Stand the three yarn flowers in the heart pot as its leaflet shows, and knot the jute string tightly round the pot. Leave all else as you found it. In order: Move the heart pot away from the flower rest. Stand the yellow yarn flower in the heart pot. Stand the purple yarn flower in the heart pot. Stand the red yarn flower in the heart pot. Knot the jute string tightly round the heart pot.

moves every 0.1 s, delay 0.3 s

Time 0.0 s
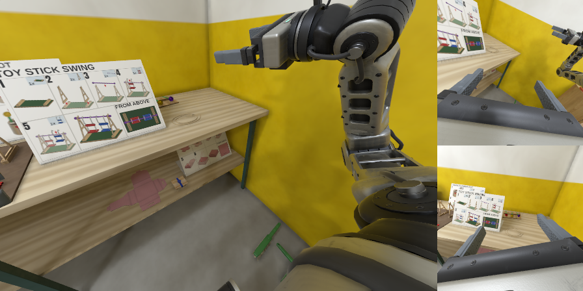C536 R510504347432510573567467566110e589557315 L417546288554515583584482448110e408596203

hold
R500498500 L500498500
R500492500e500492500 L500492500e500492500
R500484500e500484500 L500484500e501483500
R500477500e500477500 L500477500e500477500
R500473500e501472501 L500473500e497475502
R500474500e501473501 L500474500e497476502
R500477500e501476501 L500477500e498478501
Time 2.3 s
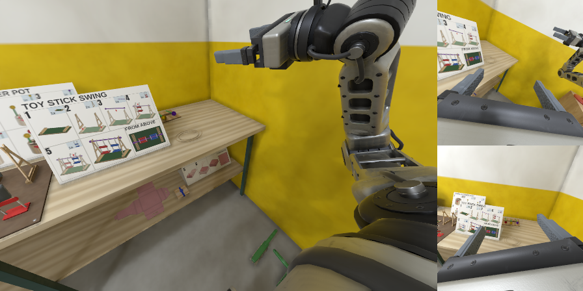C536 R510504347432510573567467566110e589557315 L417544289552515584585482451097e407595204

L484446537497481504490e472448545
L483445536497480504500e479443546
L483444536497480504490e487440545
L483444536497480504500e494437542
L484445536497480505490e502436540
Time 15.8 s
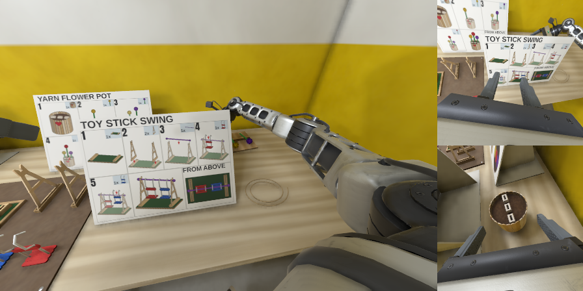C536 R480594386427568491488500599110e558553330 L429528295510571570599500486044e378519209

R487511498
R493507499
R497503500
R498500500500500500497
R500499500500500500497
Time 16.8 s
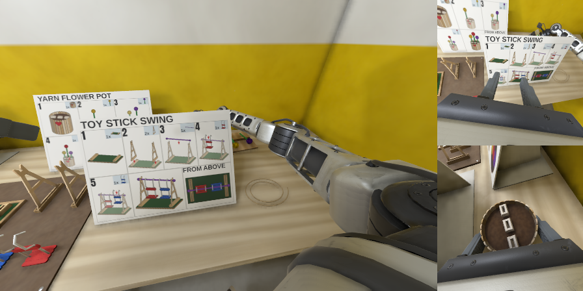C536 R467603385427568491488500599088e548557330 L429528295510571570599500486044e378519209

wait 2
R500496500
R500491500
R500479501
R503470501
R511464502e515482504
R517464502
R517472502
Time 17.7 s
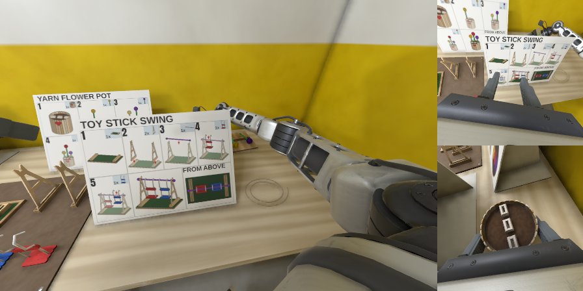C536 R467599385428568491488500599087e549555331 L429528295510571570599500486044e378519209

R513483501
R507493501
hold
hold
R500498500
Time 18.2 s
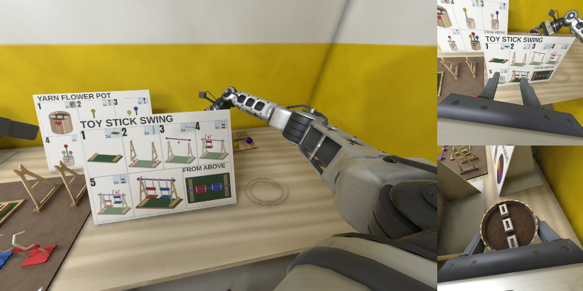C536 R475584386428568491488500599087e556548332 L429528295510571570599500486044e378519209

hold
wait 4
B500500497
B500500487
B500500473
R502498500 B500500458
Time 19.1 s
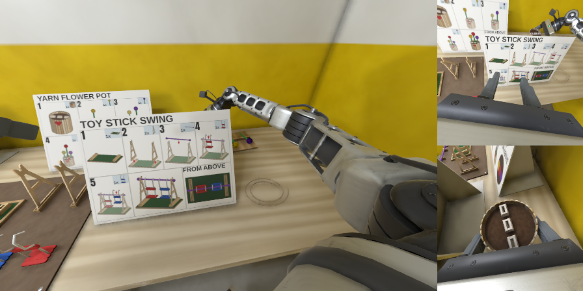C536 R475584386427568491488500599087e556548332 L429528295510571570599500486044e378519209

R503498500 L501500501 B500500446
B500500437
L501500500 B500500431
R501499500 B500500426
B500500425
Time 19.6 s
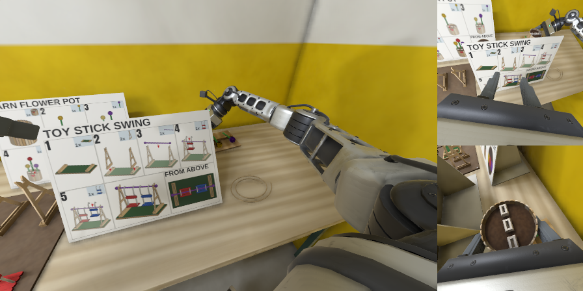C536 R476583386428568491488500599087e554548333 L429528295510571570599500486044e379519206

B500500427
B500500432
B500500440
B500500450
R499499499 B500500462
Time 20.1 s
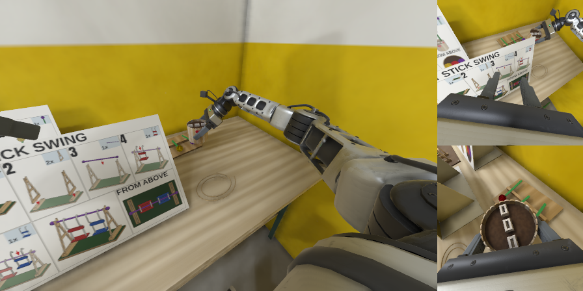C536 R476584386427568491488500599087e557548331 L429528295510571570599500486044e378519209

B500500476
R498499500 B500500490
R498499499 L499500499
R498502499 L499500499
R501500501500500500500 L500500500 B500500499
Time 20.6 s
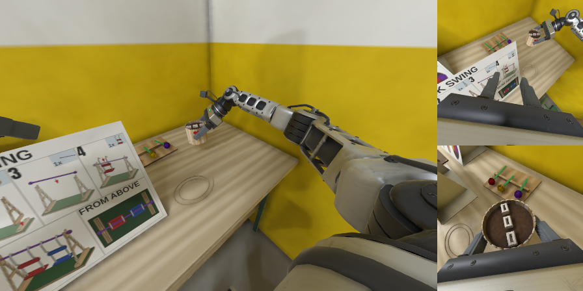C536 R475583386427568491488500599082e556548332 L429528295510571570599500486044e378519209

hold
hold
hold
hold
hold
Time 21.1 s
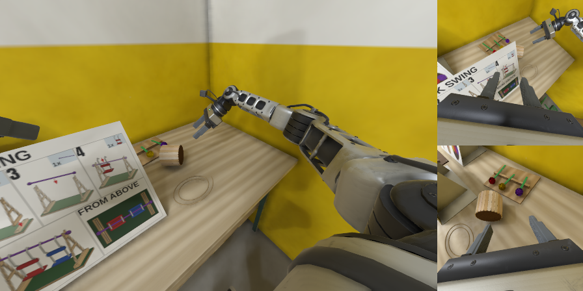C536 R475583386427568491488500599078e556548332 L429528295510571570599500486044e378519209

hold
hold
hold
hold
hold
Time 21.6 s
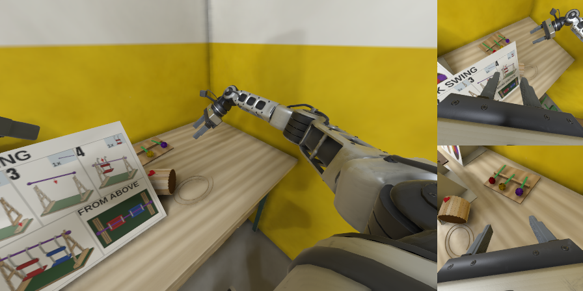C536 R475583386427568491488500599078e556548332 L429528295510571570599500486044e378519209

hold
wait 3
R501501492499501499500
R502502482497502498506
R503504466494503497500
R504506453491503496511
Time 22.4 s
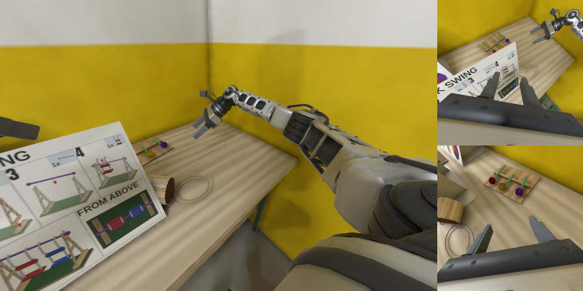C536 R475583386427568491488500599078e556548332 L429528295510571570599500486044e378519209

R505507445489504495500
R506507442489505494505
R505506440489505494500
R505507440488505494505
R505507441488505495500
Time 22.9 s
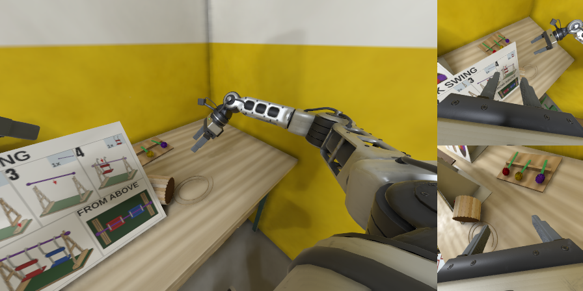C536 R477586364431571486495515599095e570548328 L429528295510571570599500486044e378519209

R505507442489504495505
R501508448489504495500
R496510457490504495500
R490512472494502497500e492502504
R484513486498500499500
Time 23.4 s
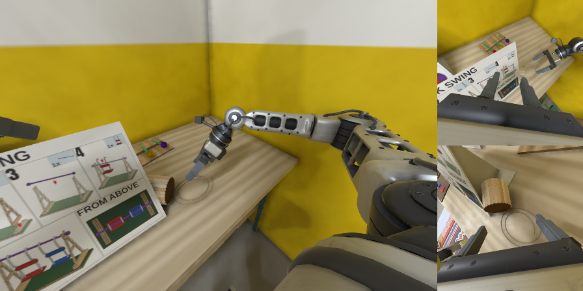C536 R479589332437574478507534594104e582547323 L429528295510571570599500486044e378519209

R481515496
R480515500
R484512502
R489507502
R495503501
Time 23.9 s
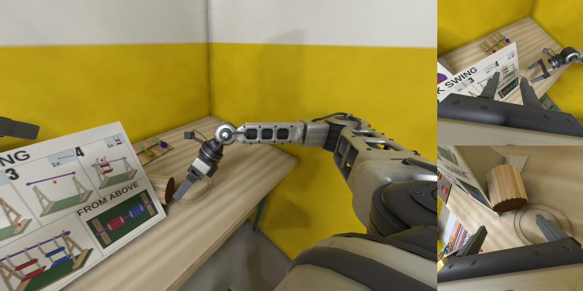C536 R472596322439575474510540591104e577549325 L429527295510571570599500486044e378519209

hold
R500500500
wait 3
R497501500500500500497
R493502499500500500493
R488505499
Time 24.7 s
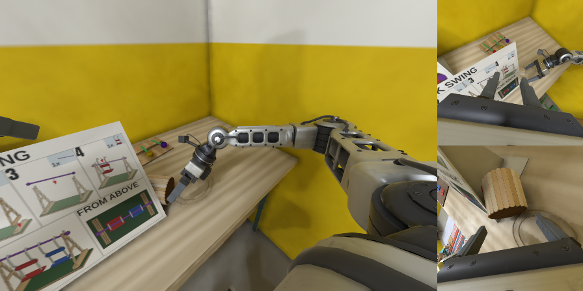C536 R468599323439575474510540591104e572552327 L429527295510571570599500486044e378519209

R485506499
R486504499
R489502500
R493500501
R495500501
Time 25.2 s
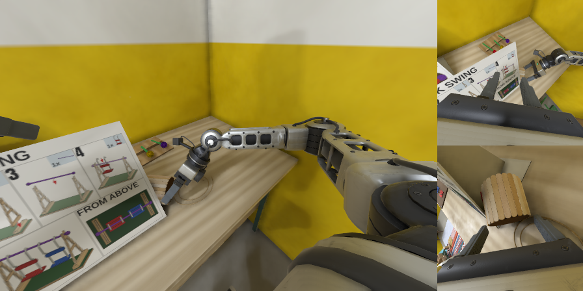C536 R462601322439575474510541591097e568553328 L429527295510571570599500486044e378519209

hold
hold
R500500500500499500480
hold
hold
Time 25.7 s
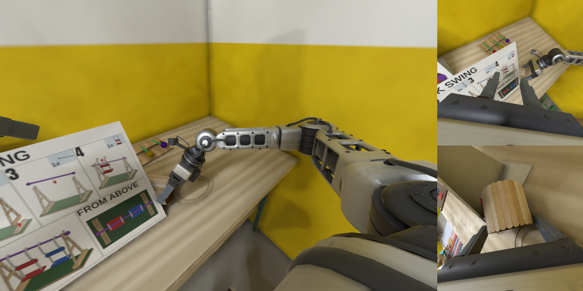C536 R459601323439575474510541591097e564554329 L429527295510571570599500486044e378519209

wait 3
R500500500
R501499502
R502497505
R504494510
R504491512
R503492510
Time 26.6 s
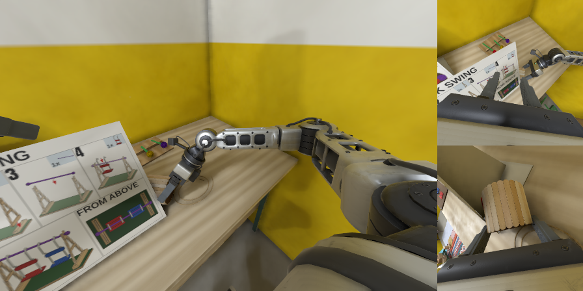C536 R459601323439575473509541591086e564554329 L429527295510571570599500486044e378519209

R502494507
R501496504
hold
hold
hold
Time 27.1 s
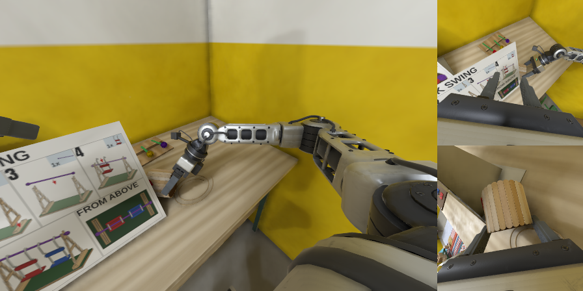C536 R461599327440575473510540591086e565553329 L429527295510571570599500486044e379519209

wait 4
R503499505
R506499512500499501500
R512498522500497500500
R516498530500495499500
R519498536500495499500
R520498537500495499500
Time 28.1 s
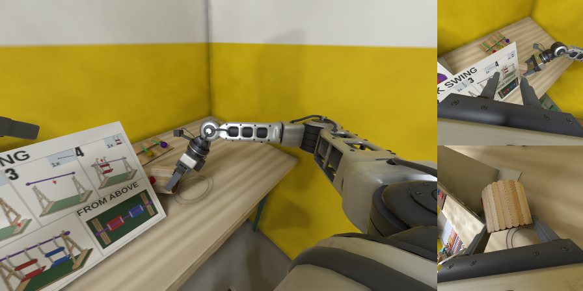C536 R463598331440575472509541591086e566553328 L429527295510571570599500486044e378519209

R520498538500495499500
R519498537500495499500
R517500533500496499500
R515503528
R512505522
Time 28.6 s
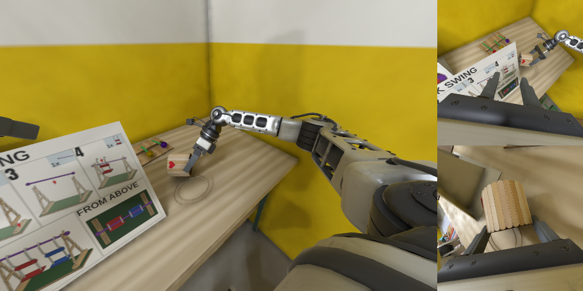C536 R474598350445576466501541591086e565552329 L429527295510571570599500486044e378519209

R509506518
R504505510
R501504503500500500518
R500502500
hold
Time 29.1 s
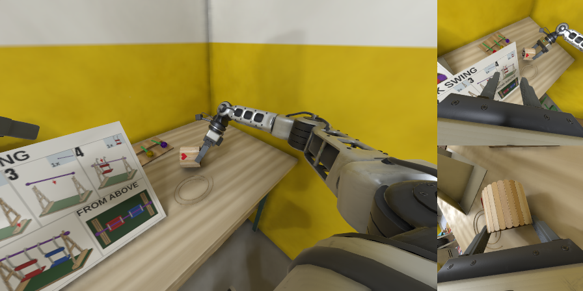C536 R481600363447577465499541591086e560552330 L429527295510571570599500486044e378519209

hold
R500501499501499499500
R499501500502499496500
R497500500503498492500
R495500499506497485500
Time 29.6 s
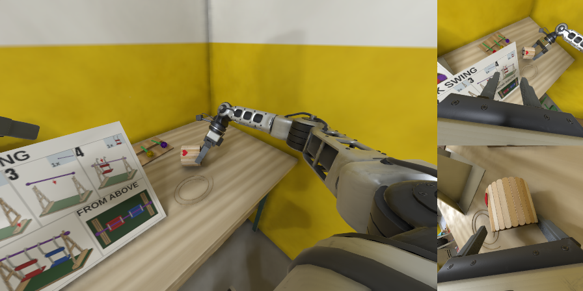C536 R481601363447577465499541591104e559552330 L429527295510571570599500486044e378519209

R493500499510495479500
R492500499512494474500
R492500500513494472500
R492501501513494471500
R492503501513494471500
